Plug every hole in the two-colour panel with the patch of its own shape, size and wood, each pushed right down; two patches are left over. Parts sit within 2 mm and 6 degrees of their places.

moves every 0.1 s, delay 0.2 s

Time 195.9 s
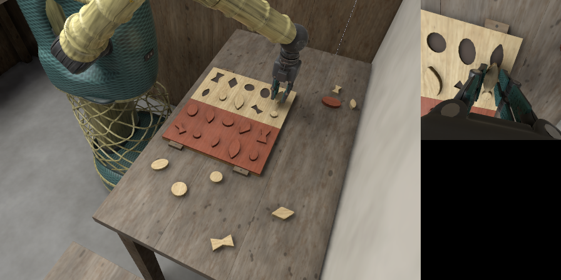C551 R567698464500600500589500454027e471574434

R502501504500499500500
hold
hold
hold
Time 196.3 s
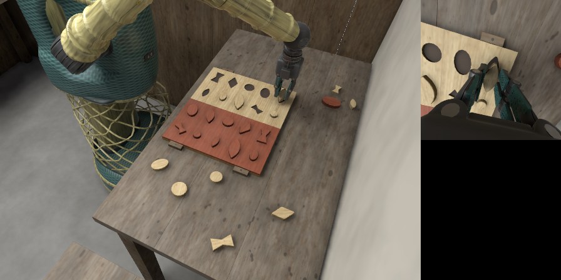C551 R570699468500600499590499457027e474576437

hold
hold
hold
R500500499
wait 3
R501502503
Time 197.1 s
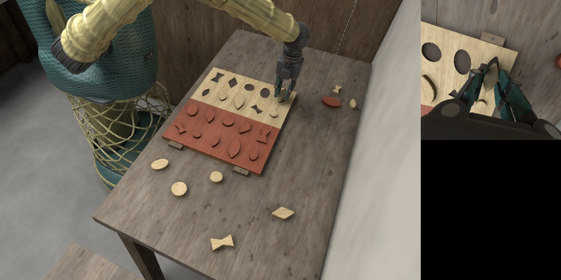C551 R570699468500600499590499457027e474576437

R502504505
R503506505
R502506504
R501506502
R500507501
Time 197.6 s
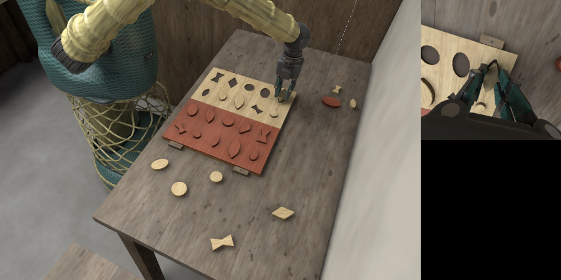C551 R571701470500600499590500457027e475577438

R500507500500499499500
R500505500500498499500
R500506500500501500500
R501506500500504501500
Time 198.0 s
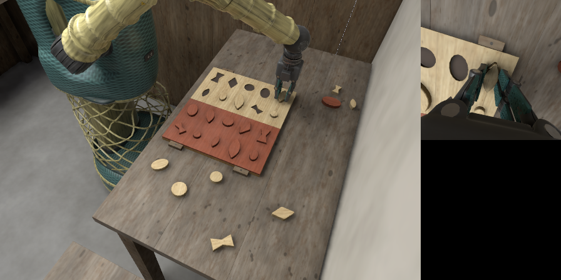C551 R571703470501600499591499457027e476578439

R501505500
R500503499500499500512
hold
hold
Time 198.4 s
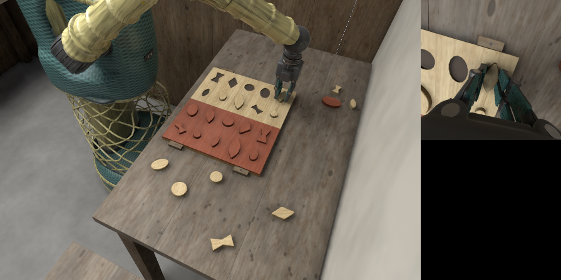C551 R571704470500600499589499455027e477578439

hold
R500498501
R500493501e497499494
R500487500501500500500e495497493
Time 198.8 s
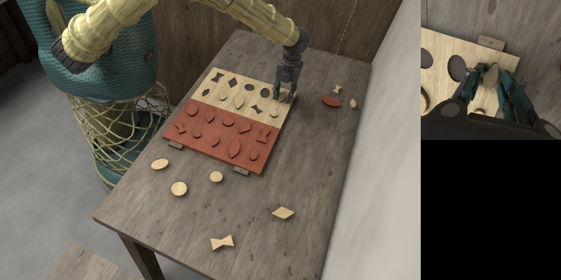C551 R571705470500600499590499457039e477579439

R499490499
R499496500
R500500500500499500500
R500500500500499500461
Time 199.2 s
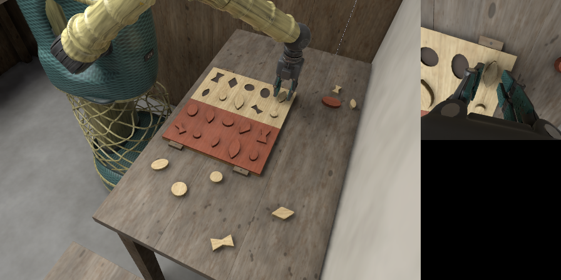C551 R571701470501600500590499457039e475577437

hold
hold
hold
hold
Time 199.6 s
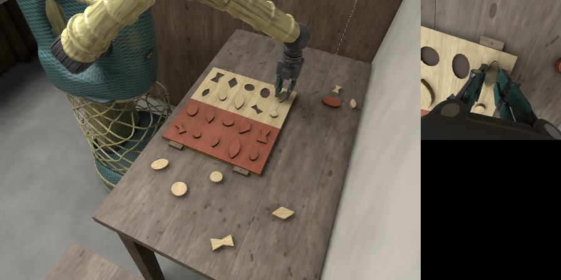C551 R571701470501600500590499457013e475577437

R500503500
R500507500
R500509500
R500507500
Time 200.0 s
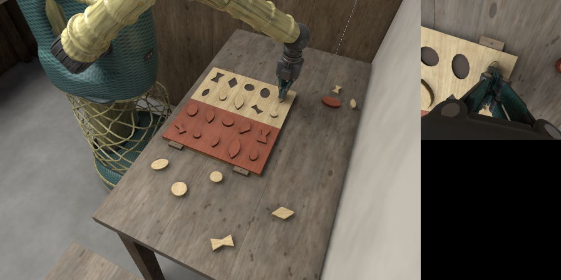C551 R571702470501600500591499457000e475578437

R500504500
hold
hold
R500498500
R499493500500499500540
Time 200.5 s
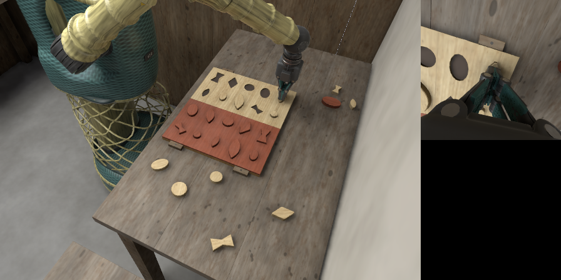C551 R571703470501600500591499457000e476578438

R493490496500496500540e491496491
R486491491500491500540
R479493485500486500536
R474494482500483500500
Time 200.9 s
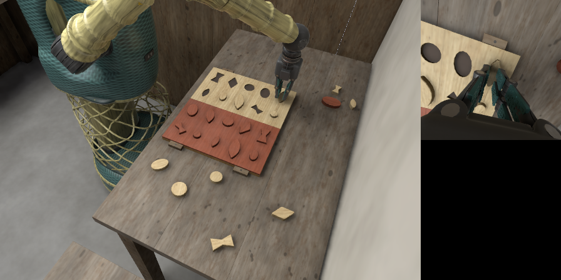C551 R569701469500600500592500462029e474577436

R470494481500482500500e475494470
R469495479500481501500e474496468
R469496478500481501500e473497469
R469497479500482501500e473499471
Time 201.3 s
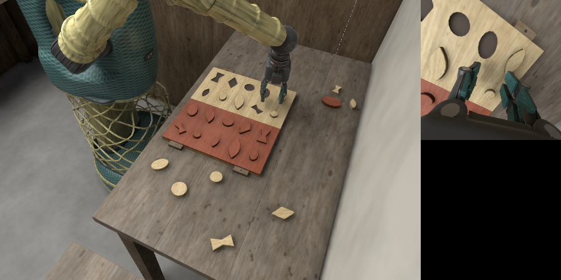C551 R557698461501600500599499487052e465574425

R469497479500482501500e472500471
R469497479500482500500e471501472
R469498479500482500500e470501472
R468499479499482501500e471503472
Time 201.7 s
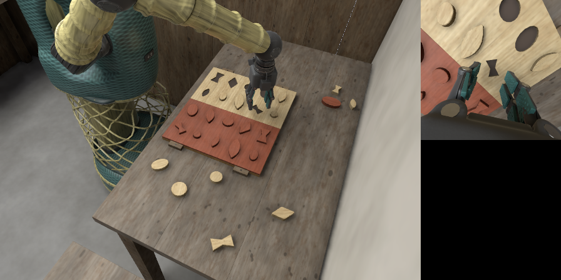C551 R544697451501600500599499516052e453573412

R468499479499482501500e470505473
R469499479500482501500e468506474
R469499479500482501500e467507474
R469499479500482501500e467508474
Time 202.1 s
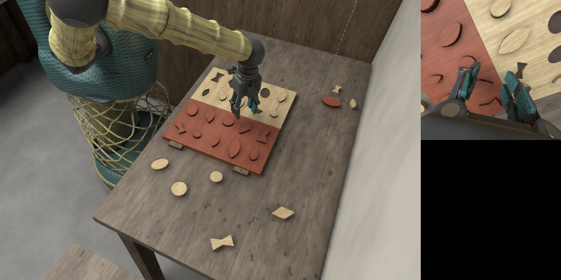C551 R530696441501600500590499543052e439574399

R469500479500482501500e466509475
R469500479499481500500e464511476
R469500480499482500500
R468500479500482501500
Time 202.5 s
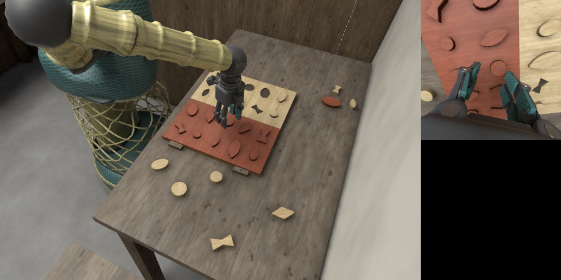C551 R516696432500600500575500566052e423578387

R469501479500482501500e462516479
R470501479500482501500e462518479
R469502479500482501500e461518481
R469501479499482500500e460519483
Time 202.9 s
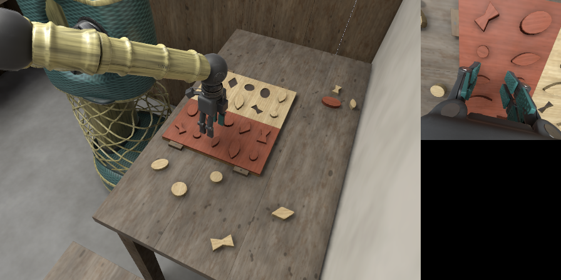C551 R502696422501600500553500585052e406584377

R468502480499481500500e459522484
R469502479500482501500e459523485
R469503479500482501500e459526487
R469503479499482501500e458528488
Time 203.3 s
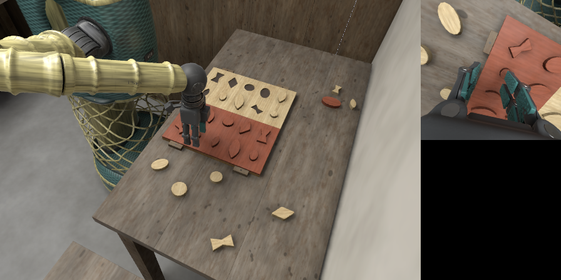C551 R488697412501600500527500596052e388593369

R469503479499482501500e458531489
R470504479499482500500e458534491
R472505481500482500500e460536493
R474505482500482501500e464538494
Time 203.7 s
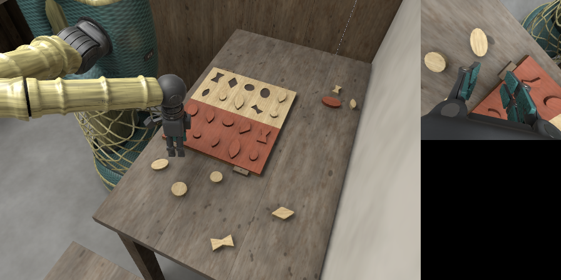C551 R475698403501600500499500600052e368607363

R479505485499482501500e471542493
R484506489499484501500e479541493
R489504493499488501500e487532495
R494502496499492501500e493519497
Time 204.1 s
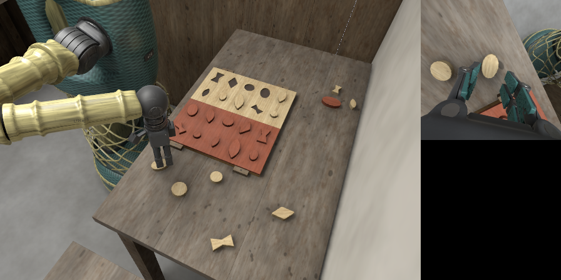C551 R464701395501600500472500596052e351625359

R498501499
hold
R500500500500500500500
hold
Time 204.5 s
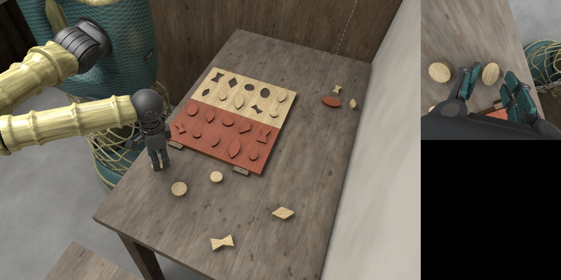C551 R462702394500600499462501593052e347635358

hold
R501499501
hold
hold
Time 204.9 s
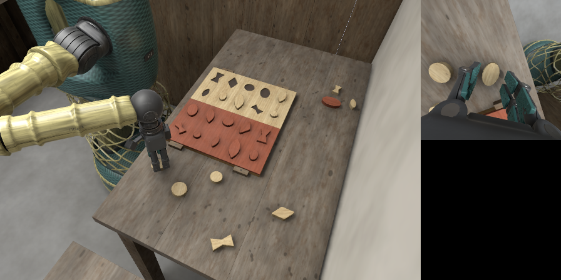C551 R462702393500600500462501593052e347636358

R500504500
R500509500
R500511501
R500510501
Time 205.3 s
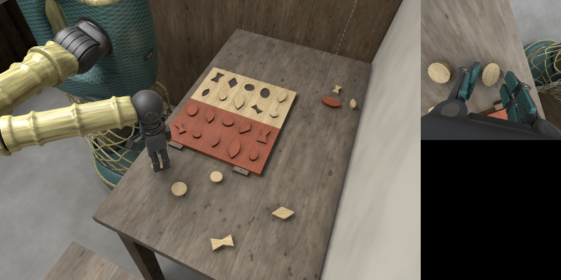C551 R462703393500600499462501593052e347635358

R500506500
R501503500
hold
R500500501
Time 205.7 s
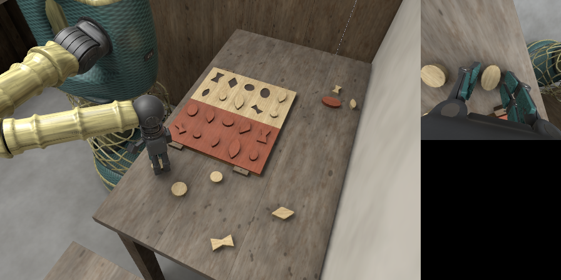C551 R462707393500600500462501593052e348636357

R500500501500500500460
R500500501500500500460
R500500500500500500460
R500500500500500500463
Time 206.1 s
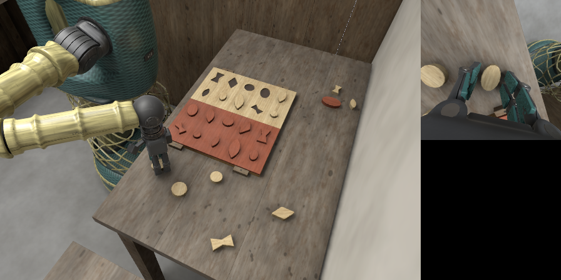C551 R462707394500600500462501593046e348636357

hold
hold
R500501501
R500502501
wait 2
R500493501
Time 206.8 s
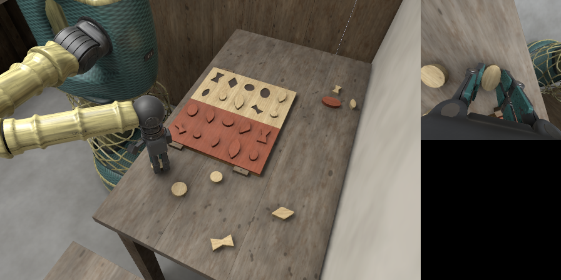C551 R462707394500600500462500593035e348636357

R501486502500501500500
R506485506500505500500
R512487510500509500500
R519489516500514500500
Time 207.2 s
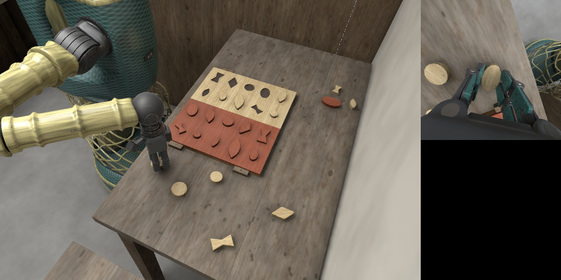C551 R462704394500600500464500593035e348635357

R523490520500517500500e535462504
R526491523500518500500e538462505
R528492524501518500500e540463507
R529493525501518499500e541465509
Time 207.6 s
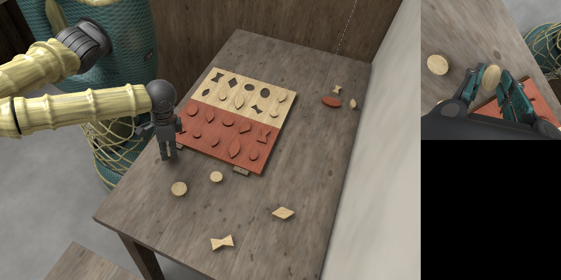C551 R471699401500600499485501599035e359621359

R529494525500519499500e541468510
R529494525500518499500e540471511
R529495525500518499500e540473513
R529496524500518499500e540475514
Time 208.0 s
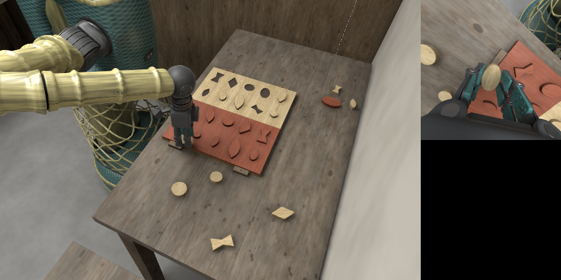C551 R483697412499600499513501599035e377604363

R528497524501518500500e539478515
R529497524501519499500e539479517
R529498524500519499500e539481518
R529498525500518500500e539482519
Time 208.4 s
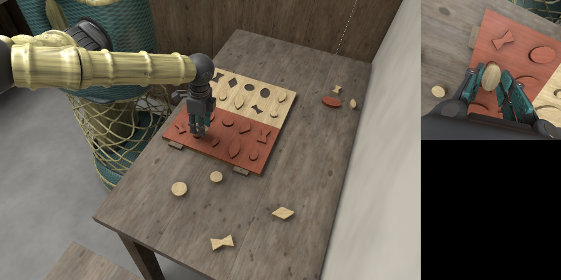C551 R496695423499600500540501592035e396593370

R529498525500518499500e537483521
R528499525500518499500e536484522
R528499524501518499500e534487522
R529499524501518499500e534488523
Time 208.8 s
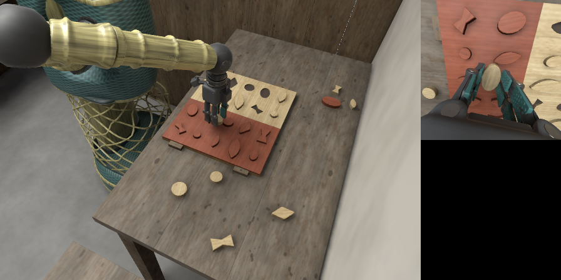C551 R508694434500600499564501577035e414584379

R529499524500518500500e535488525
R529500524500518500500e534490526
R529501525500518499500e532491526
R528501525500518499500e531492527
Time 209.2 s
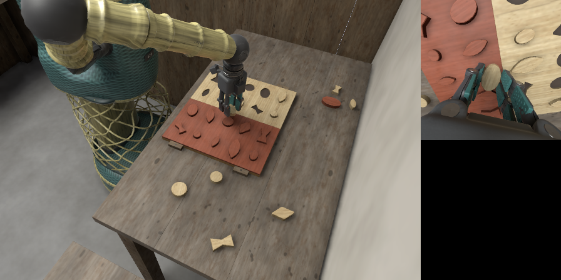C551 R521694445499600500583501556035e429578390

R528501524500518499500e529493528
R529502524500518499500e529495528
R528503524500518500500e529496529
R528503524500518500500e528497529
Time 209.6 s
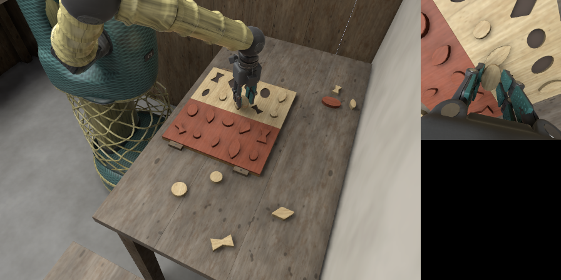C551 R534695456500600500595501531035e444575402

R528503524500518499500e527498529
R526504523500518499500e525499528
R524505521501517499500
R520506516501517499500
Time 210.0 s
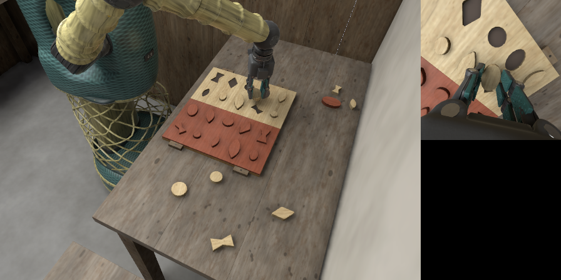C551 R546697467499600499600501503035e457573416

R515505512500516499500
R509503508500512500500
R506502505500507500500
R502501502500503499500
